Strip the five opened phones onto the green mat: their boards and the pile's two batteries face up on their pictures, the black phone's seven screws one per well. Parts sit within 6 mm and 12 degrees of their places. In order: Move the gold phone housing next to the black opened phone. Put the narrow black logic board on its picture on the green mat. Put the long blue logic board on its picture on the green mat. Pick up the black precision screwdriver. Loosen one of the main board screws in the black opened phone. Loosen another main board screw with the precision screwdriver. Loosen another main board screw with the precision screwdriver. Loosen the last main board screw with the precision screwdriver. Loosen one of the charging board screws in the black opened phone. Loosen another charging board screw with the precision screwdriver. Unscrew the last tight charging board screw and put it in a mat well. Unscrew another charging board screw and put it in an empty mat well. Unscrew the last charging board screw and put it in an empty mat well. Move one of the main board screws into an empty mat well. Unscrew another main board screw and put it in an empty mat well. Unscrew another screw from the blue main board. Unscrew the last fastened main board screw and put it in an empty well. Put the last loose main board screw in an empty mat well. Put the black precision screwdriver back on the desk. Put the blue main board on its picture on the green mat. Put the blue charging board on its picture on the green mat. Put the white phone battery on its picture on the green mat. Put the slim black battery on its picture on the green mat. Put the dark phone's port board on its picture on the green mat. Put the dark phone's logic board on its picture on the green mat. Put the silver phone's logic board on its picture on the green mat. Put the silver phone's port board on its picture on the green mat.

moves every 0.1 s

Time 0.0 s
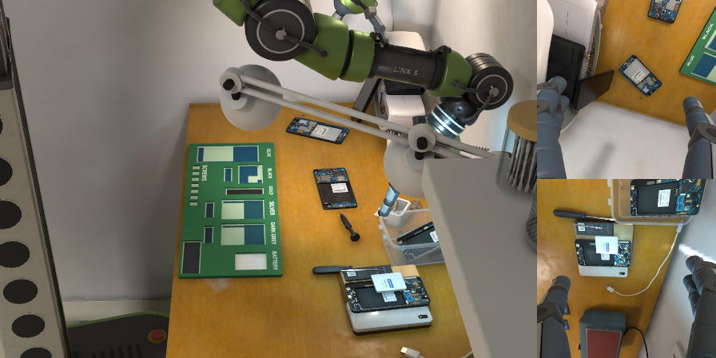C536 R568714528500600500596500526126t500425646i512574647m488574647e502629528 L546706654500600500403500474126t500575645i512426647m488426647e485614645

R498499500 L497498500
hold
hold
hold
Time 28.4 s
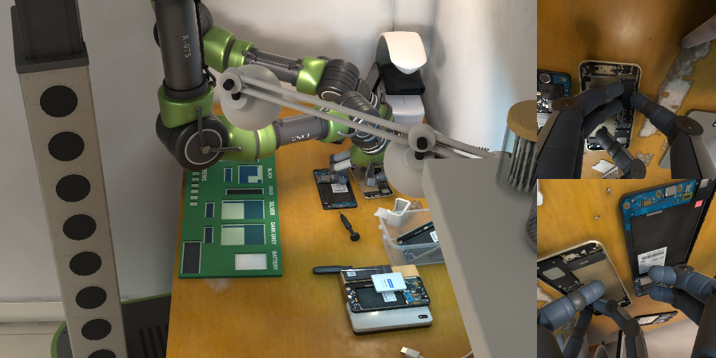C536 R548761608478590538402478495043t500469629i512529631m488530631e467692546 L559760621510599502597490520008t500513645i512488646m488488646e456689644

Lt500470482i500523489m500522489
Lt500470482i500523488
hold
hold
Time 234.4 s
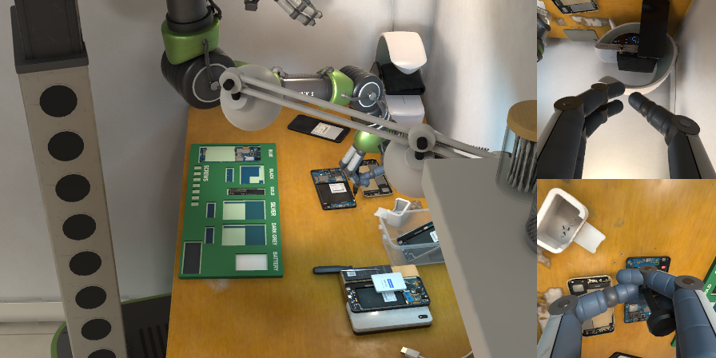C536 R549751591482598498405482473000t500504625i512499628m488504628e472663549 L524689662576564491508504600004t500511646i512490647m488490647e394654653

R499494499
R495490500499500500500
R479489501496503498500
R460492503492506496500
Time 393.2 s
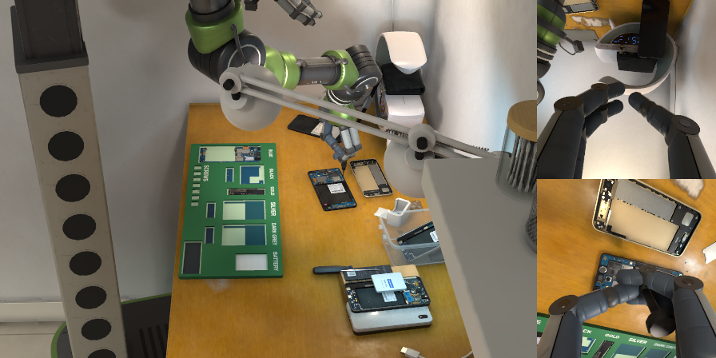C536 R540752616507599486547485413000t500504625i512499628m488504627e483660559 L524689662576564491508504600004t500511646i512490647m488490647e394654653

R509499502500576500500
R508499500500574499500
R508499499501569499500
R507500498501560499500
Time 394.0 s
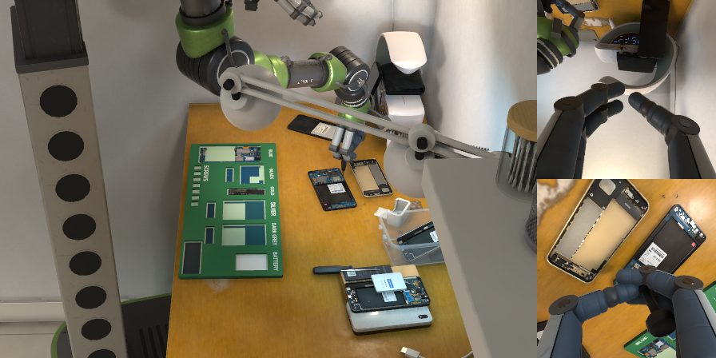C536 R543752616491599488444485419000t500504625i512499628m488504627e478661556 L525689662576564491508504600004t500511646i512490647m488490647e394654653

hold
hold
hold
hold
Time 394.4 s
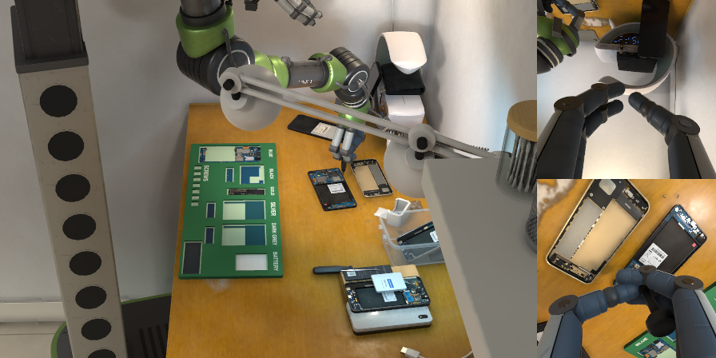C536 R544753616491599488444485419000t500504625i512499628m488504627e478661556 L524689662576564491508504600004t500511646i512490647m488490647e394654653

R499500500
R499502500
R499503500
hold
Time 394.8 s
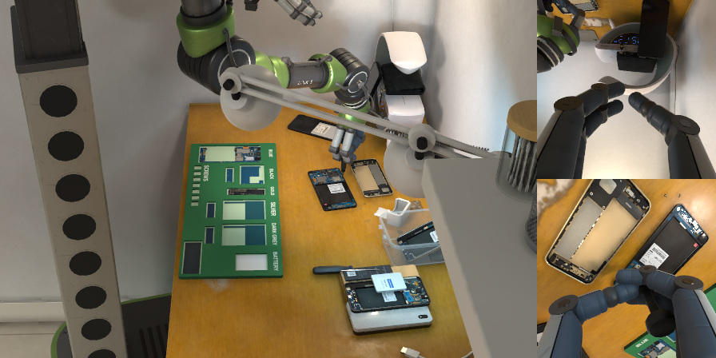C536 R544753616491599488444485418000t500504625i512499628m488504627e478661556 L524689662576564491508504600004t500511646i512490647m488490647e394654653

hold
hold
R497501501500481500500
R494501503500461500500
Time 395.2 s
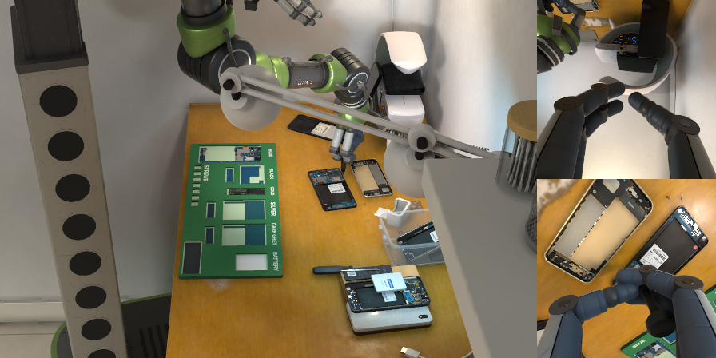C536 R543753616493599487452485413000t500504625i512499628m488504627e478661557 L524689662576564491508504600004t500511646i512490647m488490647e394654653

R492501504500442500500
R489500502501432500500
R489500500501427501500
R488500497501424501500
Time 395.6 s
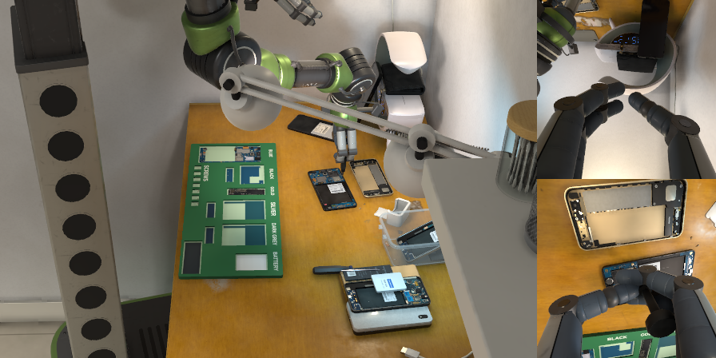C536 R540753617504599485526484405000t500504625i512499628m488504627e481661558 L524689662576564491508504600004t500511646i512490647m488490647e394654653

R489500495501423501500
R490500493501423501500
R491500491500423501500
R493500489500423501500
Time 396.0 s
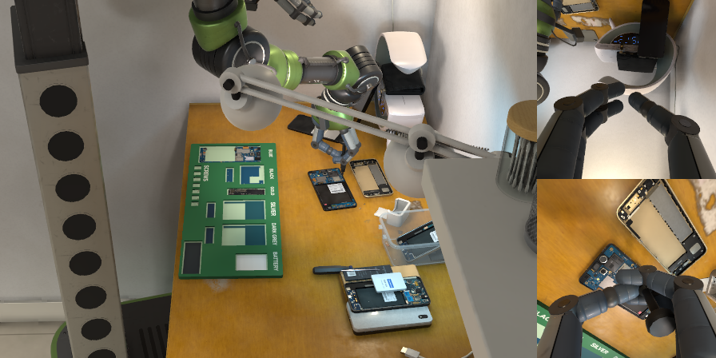C536 R538753614515599494591484461000t500504625i512499628m488504627e484660561 L524689662576564491508504600004t500511646i512490647m488490647e394654653

R496500488499423501500
R499500488499424502500
R501500488499424501500
R504500488499424501500
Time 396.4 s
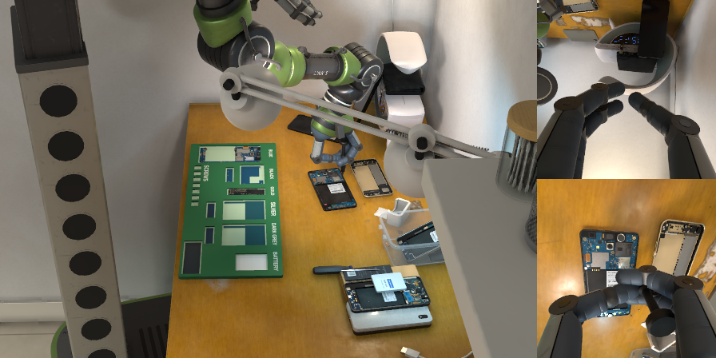C536 R538753611514599508587484546000t500504625i512499628m488504627e486659563 L524689662576564491508504600004t500511646i512490647m488490647e394654653

R506500490499423500500
R508500492498423500500
R509500494498423500500
R511500496498423500500
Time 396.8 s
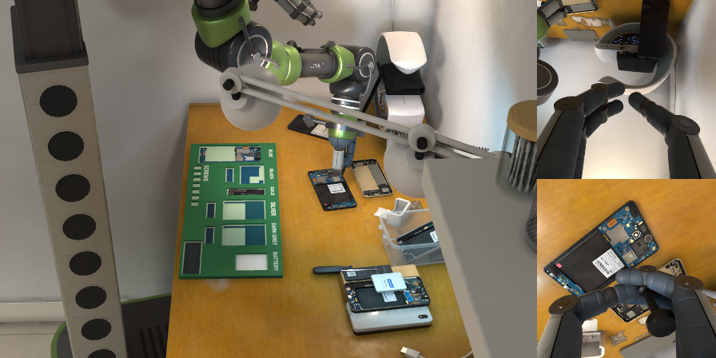C536 R540753609503599515518484597000t500504625i512499628m488504627e485659564 L524689662576564491508504600004t500511646i512490647m488490647e394654653

R511500499499423500500
R511500501499423499500
R510500503500423499500
R509500506500423499500
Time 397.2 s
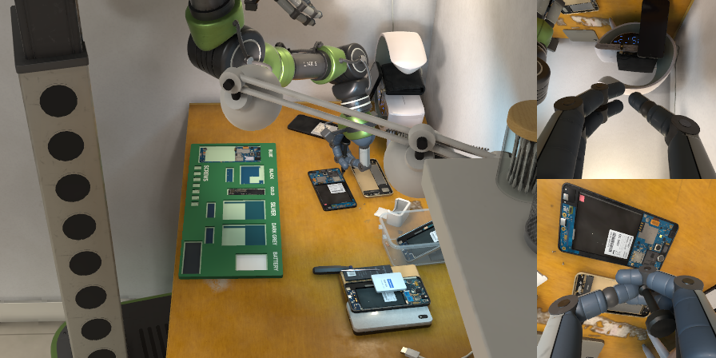C536 R544753610489599512435484575000t500504625i512499628m488504627e482660562 L524689662576564491508504600004t500511646i512490647m488490647e394654653

R506500508500424499500
R504500509500424499500
R502500510500427499500
R501500509501431499500
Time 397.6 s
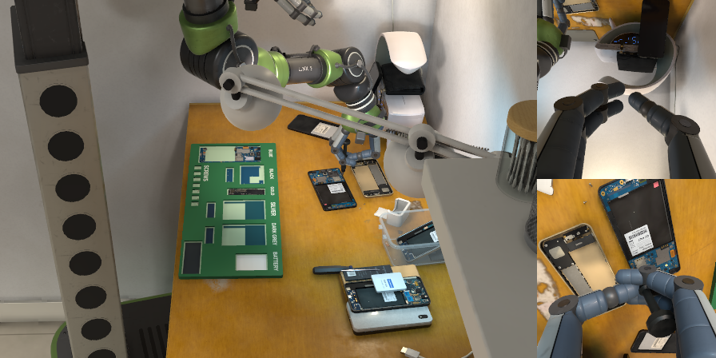C536 R545753613484599499401484498000t500504625i512499628m488504627e479661559 L524689662576564491508504600004t500511646i512490647m488490647e394654653

R499500508501439498500
R498500505501458498500
R498500502501478499500
R498499499
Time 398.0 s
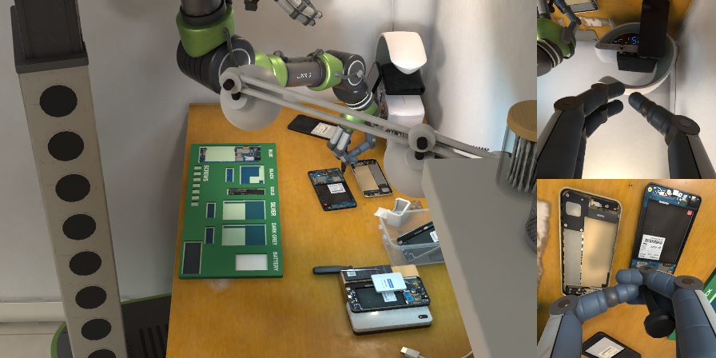C536 R545753615487599493413485453000t500504625i512499628m488504627e478661557 L524689662576564491508504600004t500511646i512490647m488490647e394654653

R499497498
R499494498
R499492499
R499493500
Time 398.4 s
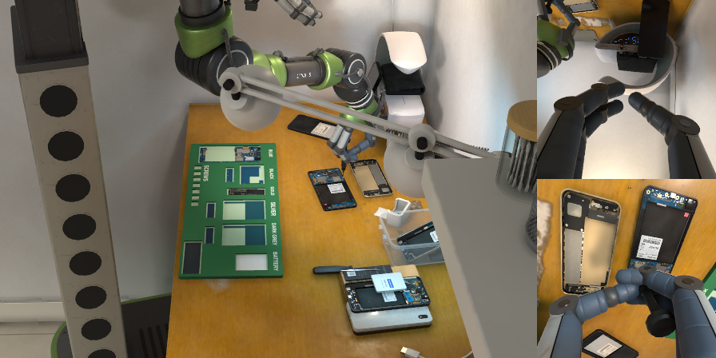C536 R545752614487599493413485453000t500504625i512499628m488504627e477662556 L525689662576564491508504600004t500511646i512490647m488490647e394654653

hold
hold
hold
R499494499
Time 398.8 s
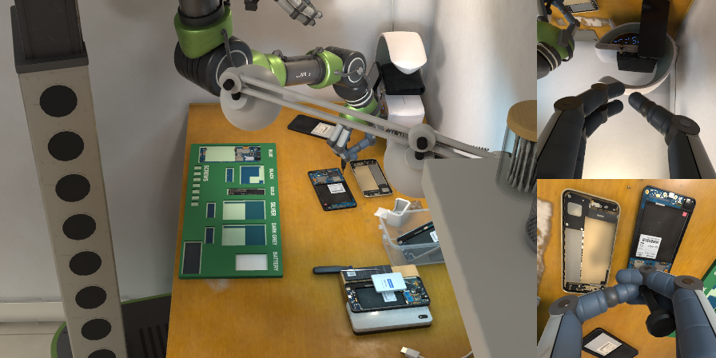C536 R545751614487599493413485453000t500504625i512499628m488504627e477662556 L524689662576564491508504600004t500511646i512490647m488490647e394654653

R496490499500503500500
R485488498501516500500
R471491496503532500500
R457494495504546499500
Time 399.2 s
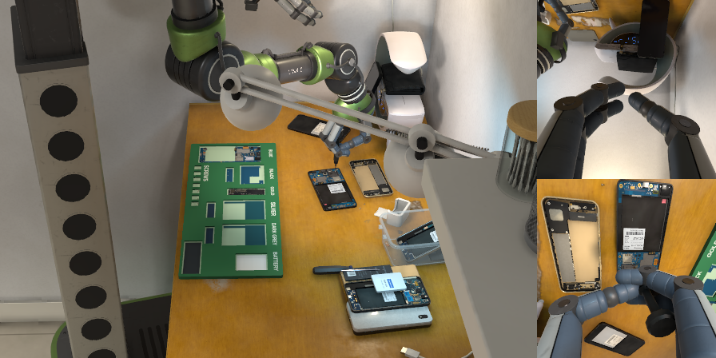C536 R539748614485599498405485473000t500504625i512499628m488504627e473662553 L525689662576564491508504600004t500511646i512490647m488490647e394654653

R450497495505555498500
R447498495505560498500
R445499496505562497500
R445499496505563496500
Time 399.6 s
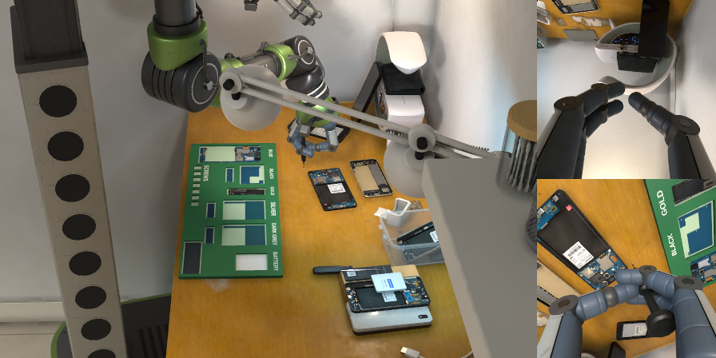C536 R521747613492599512409488539000t500504625i512499628m488504627e465663545 L524689662577564491508504600004t500511646i512490647m488490647e394654653

R444499496504563495500
R443499496503564495500
R442500496502564495500
R442500497501564495500
